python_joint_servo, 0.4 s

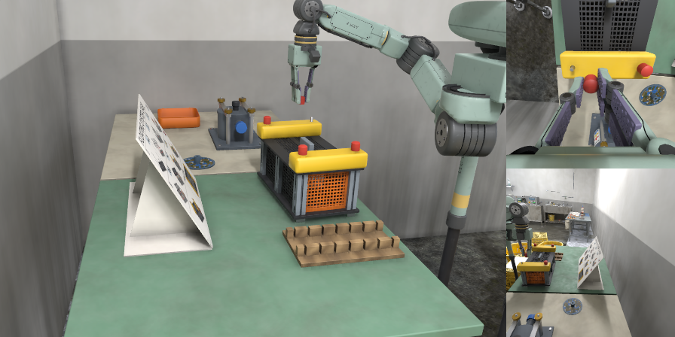R joints 100 110 -68 96 -67 108 -94, 540 -344 253, 1 -1 -100, 99 14 1, 20. Torso joints 598. Base. Camera 898 1010 549, -15 -92 -35, -99 15 2
arm.servo_j([1.747, 1.917, -1.179, 1.683, -1.172, 1.889, -1.636])
arm.gripper.move(0.020)
torso.move(0.598)
base.move(0.000, 0.000, 0.000)

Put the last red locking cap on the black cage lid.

arm.servo_j([1.872, 1.910, -1.213, 1.805, -1.147, 1.817, -1.658])
arm.gripper.move(0.002)
torso.move(0.599)
